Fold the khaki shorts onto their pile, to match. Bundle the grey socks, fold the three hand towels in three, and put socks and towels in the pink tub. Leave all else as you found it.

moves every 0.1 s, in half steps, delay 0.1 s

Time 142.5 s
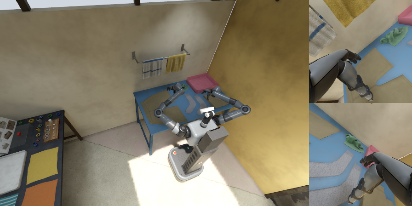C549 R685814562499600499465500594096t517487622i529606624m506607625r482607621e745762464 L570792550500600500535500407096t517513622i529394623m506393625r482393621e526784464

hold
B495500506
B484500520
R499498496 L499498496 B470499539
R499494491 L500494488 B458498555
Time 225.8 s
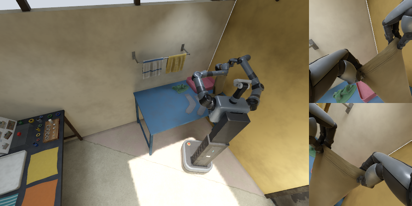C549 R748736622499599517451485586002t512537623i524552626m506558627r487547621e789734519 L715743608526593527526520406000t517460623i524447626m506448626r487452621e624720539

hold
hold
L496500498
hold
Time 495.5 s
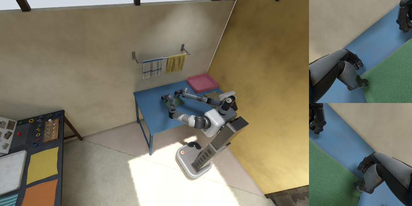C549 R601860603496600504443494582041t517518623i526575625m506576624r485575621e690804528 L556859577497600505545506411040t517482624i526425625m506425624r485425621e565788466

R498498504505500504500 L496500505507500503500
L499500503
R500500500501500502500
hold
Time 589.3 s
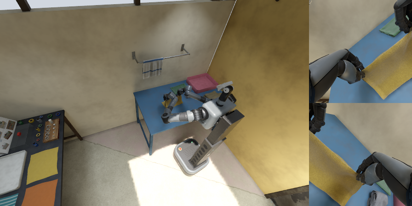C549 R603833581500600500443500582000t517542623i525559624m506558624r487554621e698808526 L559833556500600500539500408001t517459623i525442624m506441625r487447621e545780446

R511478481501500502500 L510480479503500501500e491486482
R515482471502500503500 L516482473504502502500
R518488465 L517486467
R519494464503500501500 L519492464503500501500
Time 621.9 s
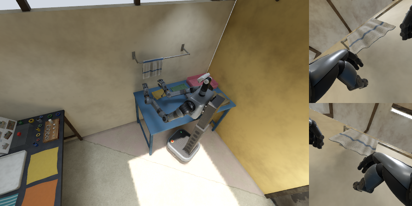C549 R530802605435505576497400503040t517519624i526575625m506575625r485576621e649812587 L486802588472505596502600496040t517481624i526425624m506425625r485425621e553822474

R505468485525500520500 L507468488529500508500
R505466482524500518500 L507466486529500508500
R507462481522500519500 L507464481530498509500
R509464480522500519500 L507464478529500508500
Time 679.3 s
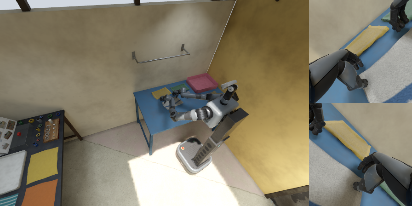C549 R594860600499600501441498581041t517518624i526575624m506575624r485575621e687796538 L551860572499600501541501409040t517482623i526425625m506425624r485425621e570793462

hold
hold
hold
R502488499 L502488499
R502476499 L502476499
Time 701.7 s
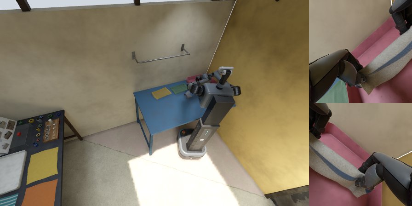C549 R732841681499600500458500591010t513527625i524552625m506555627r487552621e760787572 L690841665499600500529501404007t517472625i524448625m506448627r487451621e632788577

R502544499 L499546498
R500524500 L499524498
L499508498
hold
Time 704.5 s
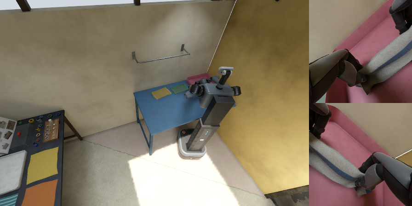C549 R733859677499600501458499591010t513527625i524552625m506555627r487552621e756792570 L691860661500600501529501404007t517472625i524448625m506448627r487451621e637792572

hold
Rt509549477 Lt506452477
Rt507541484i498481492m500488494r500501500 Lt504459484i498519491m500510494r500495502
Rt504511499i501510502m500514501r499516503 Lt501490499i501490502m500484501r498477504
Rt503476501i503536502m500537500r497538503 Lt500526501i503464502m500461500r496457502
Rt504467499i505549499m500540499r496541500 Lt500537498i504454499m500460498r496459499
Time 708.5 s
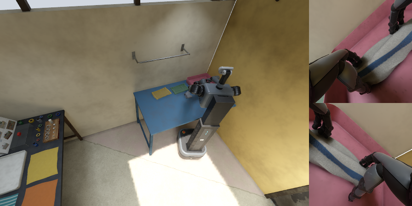C549 R734860677500600501458499591094t517491623i529602625m506602625r482602621e756792570 L690861661499600501529501404071t517499624i528409624m506413624r484416621e637793572

hold
R501496502 L499498498
R500476500 L499478498
R500454500m500501500 L500456500e476494511
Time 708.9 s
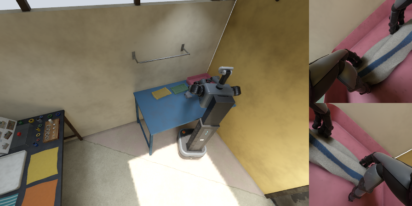C549 R734860677500600501458499591094t517491623i529602625m506602625r482602621e756792570 L690861661499600501529501404071t517499624i528409624m506413624r484416621e636793572

R500446500 L500444500
R500448500 L499448498t500504499i500495500m500491500r499488500
R497468499 L500468500t500509499i501490500m500485500r499486500
R500490500 Lt500509500i501493501r499487500
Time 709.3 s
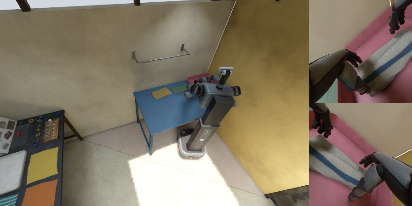C549 R734850677500600501458499591095t517491623i529602625m506603625r482602621e760791569 L690850661500600501529501404073t517499624i528408624m506411625r484414621e632792574

Rm500499500 Li500495501r499491500
Li500498500
hold
hold
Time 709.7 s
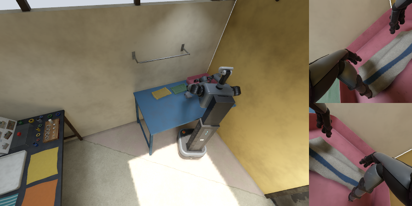C549 R734849678500600500458499591094t517491623i529602625m506602625r482602621e761791569 L690849661499600501529501404093t517508623i529399625m506398625r482398621e631791574

R497500499 L501500497
R497500499 L502500499
hold
hold
hold
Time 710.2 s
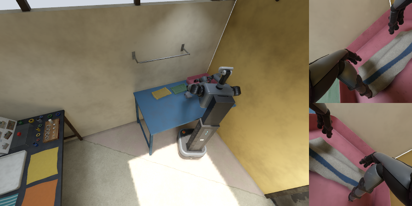C549 R734849677500600500458499591094t517491623i529602625m506602625r482602621e761791569 L690849661499600501529501404093t517508623i529398625m506398625r482398621e632791574

R500498500 L499498498
hold
Re512506500 Le495510503
Re513516498 Le493518504
R500498500e511522498 Le493522504
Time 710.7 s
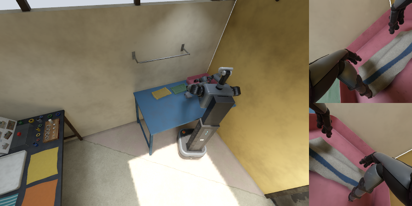C549 R734849677500600501458499591094t517491623i529602625m506602625r482602621e761791569 L690849661499600501529501404093t517508623i529398625m506398625r482398621e631792575

R500496500e511524498 L500496500e494524506
Re512528500 Le494528506
Re510530501 Le493530507
Re510530501 Le493530507
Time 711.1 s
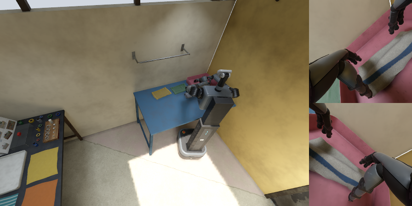C549 R733848677500600501458499591094t517491623i529602625m506602625r482602621e764797568 L690849661500600501529501404093t517508623i529398625m506398625r482398621e630798576

Re510530501 Le495532508
Re510532501 Le495532508
Re508530502 Le495530508
Re508528502 L500500500e497528507
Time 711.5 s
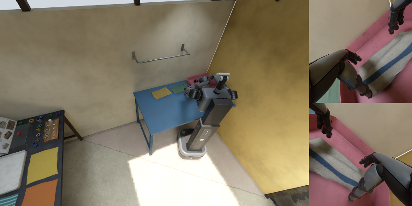C549 R734848677499600501458499591094t517491623i529602625m506602625r482602621e766804569 L690849661500600501529501404093t517508623i529398625m506398625r482398621e628805577

R500500500e507524503 Le499526506
Re504522502 Le499522506
Re504518502 Le499518506
L500500500
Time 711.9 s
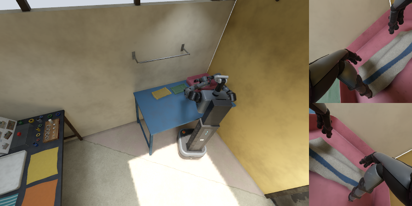C549 R734848678499600501458499591094t517491623i529602625m506602625r482602621e767810570 L690849661500600501529501404093t517508623i529398625m506398625r482398621e628811579

Re503508501 Le501508502
hold
R499502498
hold
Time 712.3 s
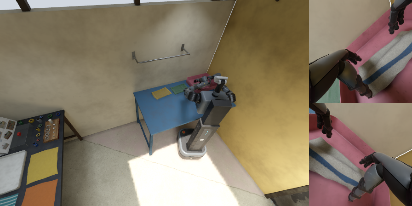C549 R734848677500600500458499591094t517491623i529602625m506602625r482602621e768811570 L690849661500600501529501404093t517508623i529398625m506398625r482398621e628813579

hold
hold
R499500503t500506500i500495500m500496500r500495500 L500500500t500494500i500505500m500505500r500504500
R499498503502500499500 L499498503
R499496506503500501500t500506500i500496500m500495500r501494500 L499496506502500499500t500495500i500505500m500505500r500504500
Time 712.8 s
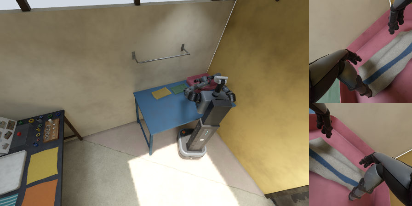C549 R734848678500600501458499591088t517495624i528598625m506600625r483599621e768811570 L690849661499600501529501404087t517505624i528402625m506401625r483400621e628813579

R500494507t500505500i500496500m500495500r501494500 L499494506503498501500t500495500i500505500m500505500r500504500
R498494508t500506500i500495500m500495500r501494500 L499494506t500495500i500505500m500505500r500505500
R498496508t500506500m500495500r501494500 L500496507t500495500i500505500m500505500
R498496508503500501500t500506500i500496500m500495500r501495500 L500498507t500495500i500505500m500505500r500505500
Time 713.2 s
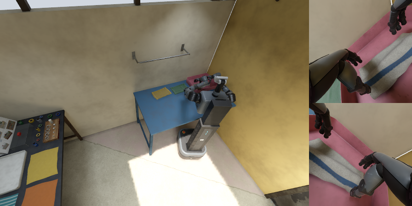C549 R733847679499600501458498591075t517502624i528593625m506594625r483592621e767811571 L690848663499600502530502405075t517499624i528408625m506407624r483406621e628812580

R498496508t500506500i500496500m500495500r500495500 L499496506502500499500t500495500i500505500m500505500r500505500
R499498506t500505500i500496500m500495500r500495500 L499496506503500501500t500495500i500505500m500505500r500505500
R497498507t500505500i500496500m500495500r500495500 L499498506t500495500i500505500m500505500r500505500
R498498508501500502500t500505500i500496500m500495500r500495500 L499498506t500495500i500505500m500505500r500505500
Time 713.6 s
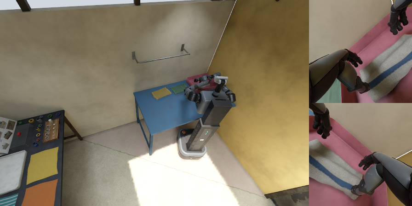C549 R733847681499600503458497591064t517508623i527588625m506588625r484586621e766810572 L690847664499600503530503405063t517493624i527414625m506413624r484411621e629811580

R498498508t500505500i500495500m500495500r500495500 L499498506502500499500t500496500i500505500m500505500r500505500
R497498507503502501500i500495500m500495500r500495500 L499498506t500496500i500505500m500505500r500505500
R497498507t499504500i500495500m500495500r500495500 L499498506503498501500t500496500i500505500m500505500r500505500
R499500506t499504500i500495500m500495500r500495500 L501498504t500496500i500505500m500505500r500505500
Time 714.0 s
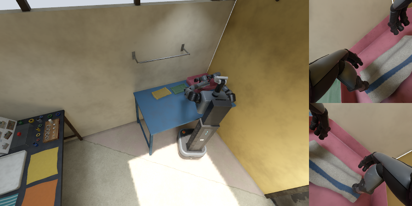C549 R732846683498600504459496591053t517513623i527583625m506582625r484580621e765809573 L689847665499600504530504405052t517488624i527420625m506419625r484417621e629811580

R499500506i500495500m500495500r500495500 L501500504t500496500i500505500m500505500r500505500
R497500507503500501500t500503500i500495500m500495500r500495500 L498500504t500496500i500505500m500505500r500505500
R497500507t500504500i500495500m500495500r500495500 L498500504t500496500i500505500m500505500r500505500
R499500506i500495500m500495500r500495500 L496500505503500501500t500496500i500505500m500505500r500505500
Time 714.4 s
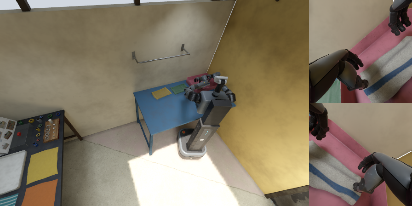C549 R732846684498600505459494591043t517517624i526577625m506575625r485574621e764809574 L689847666499600504531505405041t517483624i526426625m506425625r485424621e629810581

R497500507t500504500i499495500m500495500r500495500 L498500504t500496500i500505500m500505500r500505500
R497502507t500504500i499495500m500495500r500495500 L498502504t500496500i500505500m500505500r500505500
R497502507t500504500i499495500m500495500r500495500 L499504506t500496500i500505500m500505500r500505500
R497502507t500504500i499494500m500495500r500495500 L499504506t499496500i500505500m500505500r500505500
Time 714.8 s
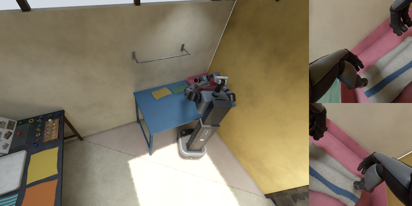C549 R732847686498600505459494591032t517522624i526570625m506569625r486567621e763809575 L689847668498600506531506405030t517479624i525432625m506431625r485430621e629810581

R497504507t500504500i499494500m500495500r500495500 L499504503t499496500i499505500m500505500r500505500
R499506506t500505500i499494500m500494500r500495500 L499504503t500495500i499505500m500505500r500505500
R499506506t500505500i499494500m500494500r500495500 L498506504t500495500i499506500m500505500r500505500
R498504504t500505500i499494500m500494500r500495500 L498506504t500495500i499506500m500505500r500505500
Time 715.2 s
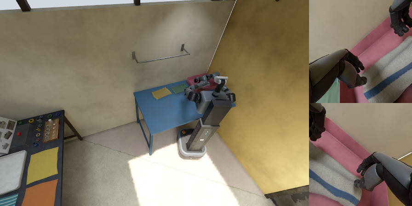C549 R731848687498600505459494591020t517527624i525563625m506563625r486561621e761808576 L689848668499600506531506405019t517474624i525438625m506437625r486436621e630810581

R496506505t500505500i499494500m500494500r500495500 L498506504t500495500i499506500m500505500r500505500
R497508507t500505500i499494500m500494500r500495500 L498508504t500495500i499506500m500505500r500505500
R499508506t500505500i499493500m500494500r500495500 L499508503t500495500i499506500m500505500r500506500
R499506503t500505500m500495500r500495500 L498506501t500495500m500505500r500506500
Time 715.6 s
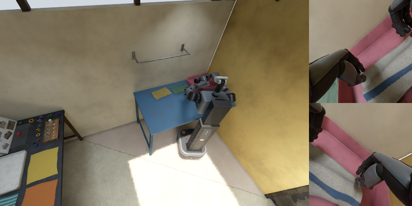C549 R730849689498600505459494591007t517533624i524556625m506555625r487555621e760807577 L688850669499600506531506405007t517468624i524445625m506444625r486442621e630810581

R499504503t500505500i500496499 L498504501t500495500m500505500r501506500
Rt500505500 Lt500495500i500501499
Rt500505500 Lt500495500
Rt500501500i500499500 Lt500495500
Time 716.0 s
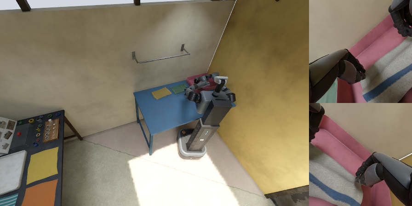C549 R730850689498600505459494591000t517538624i524551625m506551625r487551621e759807577 L688850670499600506531506405000t517462624i524449625m506449625r487448621e630810581

Rt501511496i499494498m500497498 Lt501490497i500506498m500503499
Rt503524490i499486494m500493496 Lt503478490i499514494m500506496
Rt504528486i499484492m500492495 Lt503479490
R500502500t503518492i499488494m500495497 L500504500t503483492i499511495m500504497
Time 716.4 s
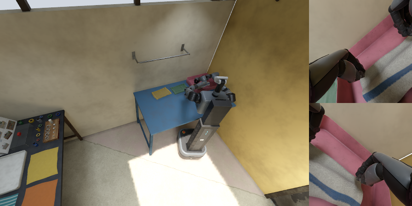C549 R730850689498600505459494591000t516543623i524551625m506550624r487551621e759807577 L688850670499600506531506405000t516457623i524449625m506450624r487449621e630810581

R500508500t502509496i499494497m500498499 L500510500t502492496i499506497m500502499
R499518498t501500499i500498499m500500501 L502518499t501500500i500502500m500500501
R499526498t501498500i500499500m500501501 L502526499t500501500i500501500
R500530500i500499500 L500530500
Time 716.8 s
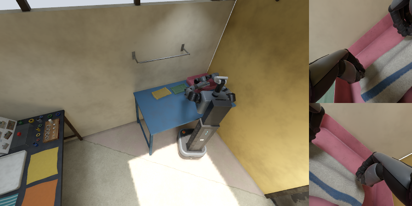C549 R730853689498600505459494591000t516541622i524552624m506550625r487551621e758808577 L688853670499600506531506405000t516459623i524448625m506450624r487449621e631811580

R498532501 L500530500
R498530501m500500499 L500526500
R500522500t501506498i500494499m500496499r500496500 L500522500m500500499
R502514499t503521491i499486494m500492496 L500514500
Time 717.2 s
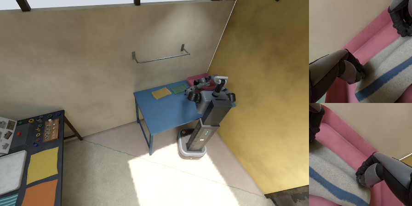C549 R730859689498600505459494591000t516540622i524552625m506551624r487551621e756809577 L688860670498600505531506405000t516460623i524449625m506450625r487449621e632813579

Rt505534482i498478489m500488494 Lt501493498i499507498m500503499r500504500
Rt506535480i498478488m500489494 L499502498t503478491i499515494m500508497
Ri498478488 Lt506466481i498523488m500511494
Ri498477488 Lt507464479i498524487m500511494
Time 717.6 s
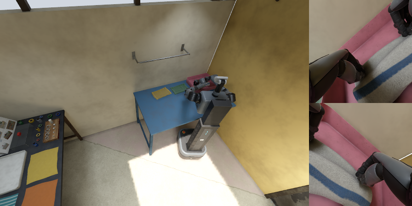C549 R730860689498600505459494591000t515545621i524550624m506549624r487547621e756810577 L688861670499600506531506405000t515457622i524450625m506452624r487452621e632813579

Lt507466480
Rt507531482
hold
Rm500488493
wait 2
R500506500 L500504500
R500510500 L500508500
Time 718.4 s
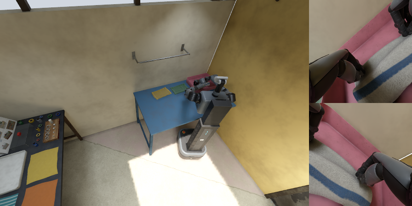C549 R730860689498600505459494591000t515546621i524550625m506549624r487547621e756810577 L688861670499600506531506405000t515455621i524451624m506451624r487453621e632813579

L500508500
hold
hold
R499504506501502502500 L499504506
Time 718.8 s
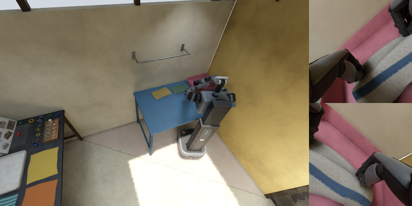C549 R730861689498600506459494591000t515546621i524550625m506549624r487547621e756810577 L688862670498600506531506405000t515455621i524451624m506451624r487453621e632813578

R497504509504502502500 L497504509501500502500
R495504515507502503500 L495502515504500502500
R495504518507504503500 L493502519506500501500
R494504520508506502500 L493504522506502501500
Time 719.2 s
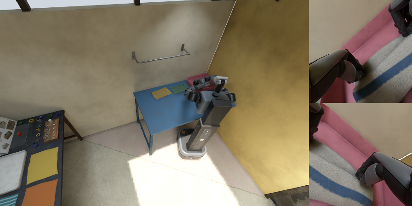C549 R730861691497600509461490591000t515546621i524550625m506549624r487547621e755810578 L687862672497600508530508405000t515455621i524451624m506451624r487453621e633813579

R493504519509506503500 L493502522506502501500
R493502519509504503500 L493502522508502502500
R493502519509504503500 L493504522508502502500
R491502520509504503500 L493504522506500501500
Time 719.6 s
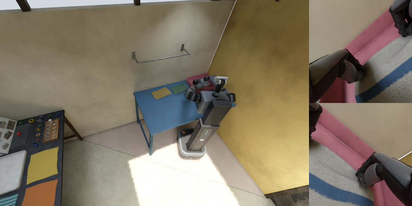C549 R728861696495599516464483592000t515546621i524550625m506549624r487547621e752810578 L686862676496599513529513405000t515455621i524451624m506451624r487453621e633812579

R491502520509504503500 L494502520506500501500
R494502520508506502500 L491502520507502503500
R496504519507506503500 L491502520507502503500
R493504519508504505500 L493502522507502500500
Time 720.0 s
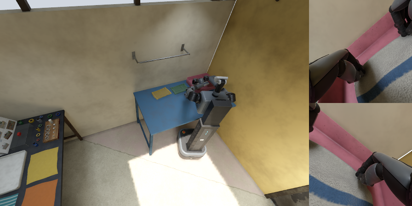C549 R727861700493597522468477592000t515546621i524550625m506549624r487547621e749810579 L684862680495598517528518406000t515455621i524451624m506451624r487453621e635811580

R493502519509504503500 L493504522507502500500
R494502516508504502500 L493504519506500501500
R495502510 L494502513504500502500
R499504506503502501500
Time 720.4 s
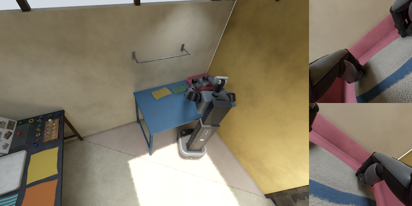C549 R725861703492596528471471591000t515546621i524550625m506549624r487547621e745809581 L683862684494598521527522406000t515455621i524451624m506451624r487453621e636809580

hold
hold
R501502502
hold
hold
